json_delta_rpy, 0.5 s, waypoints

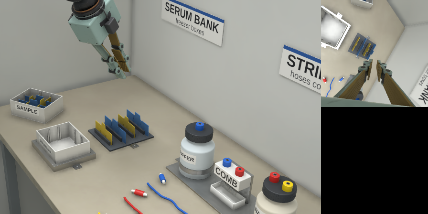R 723 167 1076, 48 9 -87, 80 36 48, 18. Camera 14 -1009 1667, 52 71 -46, 82 -57 4

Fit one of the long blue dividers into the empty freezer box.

{"arm": {"position": {"x": -6.9, "y": 24.7, "z": -74.8}, "rotation": {"roll": 22.5, "pitch": 28.5, "yaw": -5.8}}}
